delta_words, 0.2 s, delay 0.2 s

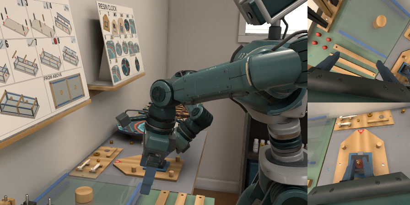R 24 442 1064, -69 72 2, 3 0 100, 23. L -13 340 717, -22 97 9, -4 -10 99, 110. Base. Camera 482, 1 22 97, 100 -2 0

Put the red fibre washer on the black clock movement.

R right 0 close 3 L left 2 down 13 away 28 tipaway 2 cw 3 tipright 2 B500500500
